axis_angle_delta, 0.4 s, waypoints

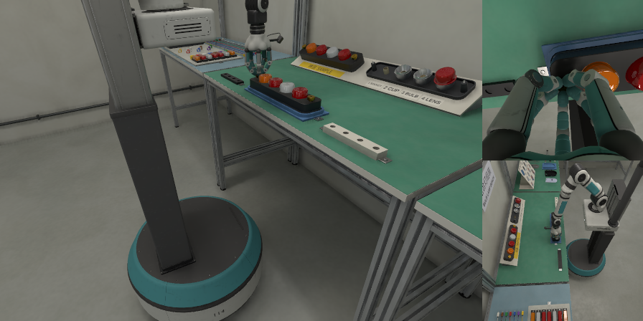R 417 156 875, 0 0 -100, -86 -52 0, 11, tips 0 -13 143, 14 -6 144, 9 11 144, -8 12 145, -14 -5 144. Base. Camera -92 -882 1167, 31 79 -53, 92 -40 -6

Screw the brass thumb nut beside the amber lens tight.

position: 0.0 0.0 0.2; rotation: 0.00 0.01 1.00 7.0; gripper: 2.5; thumb: 0.0 -0.9 0.3; index: 0.7 0.0 0.2; middle: 0.4 0.6 0.2; ring: -0.5 0.6 0.2; little: -0.7 -0.1 0.2
base: 0.0 0.0 0.0
